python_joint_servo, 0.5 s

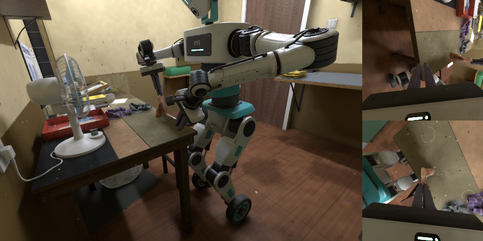R joints 75 48 -70 128 98 -100 29, 306 -156 908, -16 8 -98, 77 -62 -18, 4. L joints 76 70 -94 112 116 -54 28, 381 174 839, -5 -64 -77, 3 -77 64, 12. Torso joints 321. Base. Camera 707 748 1134, -47 -80 -38, -85 53 -6
right.servo_j([1.313, 0.832, -1.224, 2.228, 1.705, -1.751, 0.501])
right.gripper.move(0.004)
left.servo_j([1.324, 1.222, -1.641, 1.958, 2.031, -0.948, 0.483])
left.gripper.move(0.012)
torso.move(0.321)
base.move(0.000, 0.000, 0.000)

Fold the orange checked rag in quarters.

right.servo_j([1.261, 0.950, -1.195, 2.266, 1.799, -1.789, 0.153])
